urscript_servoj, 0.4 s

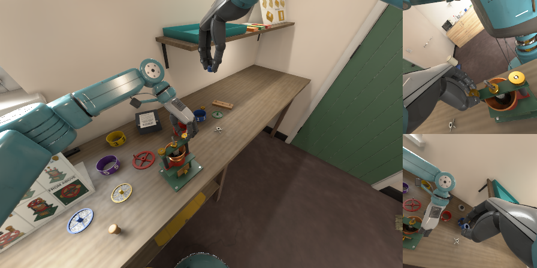R joints 129 22 -86 85 94 -77 37, 537 -27 405, 0 0 -100, 87 50 0, 10, tips 15 35 124, 24 61 125, 6 59 126. L joints 91 23 -76 73 114 -84 -67, 511 60 175, 0 0 -100, 43 90 0, 16, tips 16 -30 124, 25 -61 125, 6 -61 125. Torso joints 267. Base. Head 0 45. Camera 166 0 524, 71 0 -71, 0 -100 0
servoj([2.2435, 0.3801, -1.5022, 1.4760, 1.6469, -1.3390, 0.6474]) # right
rq_move(228) # right
set_thumb([0.015, 0.035, 0.124]) # right
set_index([0.024, 0.061, 0.125]) # right
set_middle([0.006, 0.059, 0.126]) # right
servoj([1.5966, 0.4093, -1.3211, 1.2757, 1.9889, -1.4607, -1.1654]) # left
rq_move(212) # left
set_thumb([0.016, -0.030, 0.124]) # left
set_index([0.025, -0.061, 0.125]) # left
set_middle([0.006, -0.061, 0.125]) # left
set_torso([0.267])
set_base([0.000, 0.000, 0.0000])
set_head([0.0006, 0.7848])

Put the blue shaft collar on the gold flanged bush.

rq_move(255) # right
set_thumb([0.016, 0.042, 0.122]) # right
set_index([0.023, 0.055, 0.125]) # right
set_middle([0.006, 0.057, 0.125]) # right
servoj([1.5989, 0.4098, -1.3214, 1.2760, 1.9879, -1.4630, -1.1621]) # left
rq_move(196) # left
set_thumb([0.016, -0.027, 0.124]) # left
set_index([0.025, -0.064, 0.125]) # left
set_middle([0.006, -0.065, 0.125]) # left
set_base([0.000, 0.000, 0.0001])
